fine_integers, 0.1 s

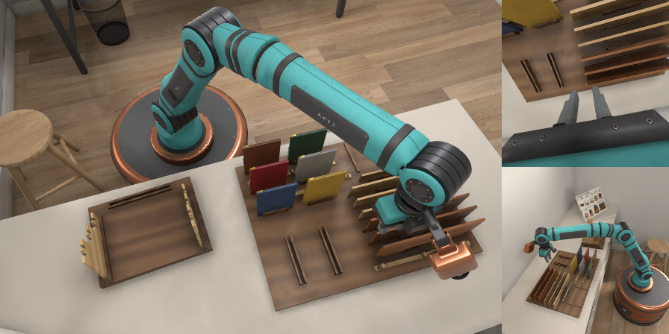R 874 236 176, 0 -1 -100, 23 97 -1, 26. Base. Camera 998 -154 930, -45 23 -86, 47 88 -1
87416,23609,17590,3587,31157,-146,2640,0,0,0

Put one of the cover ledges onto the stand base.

91990,28992,15330,3758,31174,-26,2640,-10,1,-1
